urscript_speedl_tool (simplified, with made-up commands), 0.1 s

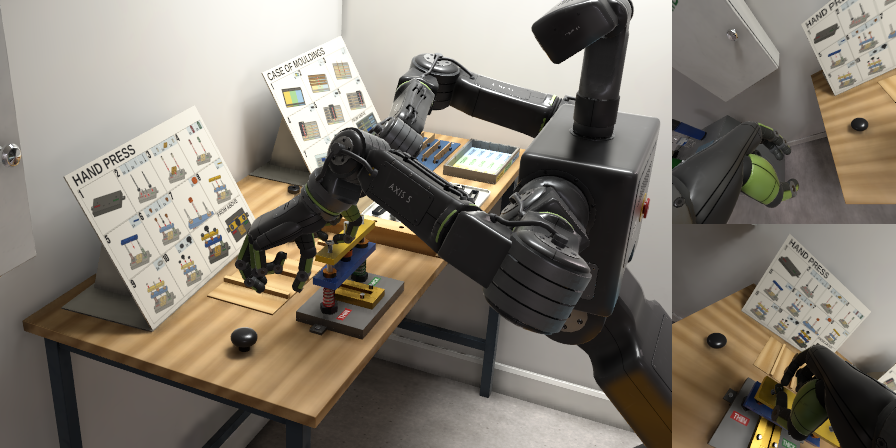R 5 677 1337, -1 100 -1, -90 -1 44, 3, tips 18 32 107, 20 57 109, 6 45 62, -10 43 56, -22 42 51. L -65 593 1049, -1 100 0, 100 1 -9, 36, tips 14 -21 124, 24 -72 125, 6 -72 126, -10 -40 66, -21 -39 60. Base. Camera 828, 1 43 90, 100 -2 0

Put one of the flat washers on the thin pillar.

right: speedl(in_tool([0.017, 0.003, 0.004, 0.00, 0.00, 0.00]), a=5)
right: rq_move(255)
right: set_thumb([0.000, 0.000, 0.000])
right: set_index([0.000, 0.000, 0.000])
right: set_middle([0.000, 0.000, 0.000])
right: set_ring([0.000, 0.000, 0.000])
right: set_little([0.000, 0.000, 0.000])
left: speedl(in_tool([0.000, 0.000, 0.000, 0.00, 0.00, 0.00]), a=5)
left: rq_move(161)
left: set_thumb([0.000, 0.000, 0.000])
left: set_index([0.000, 0.000, 0.000])
left: set_middle([0.000, 0.000, 0.000])
left: set_ring([0.000, 0.000, 0.000])
left: set_little([0.000, 0.000, 0.000])
set_base([0.000, 0.000, 0.00])
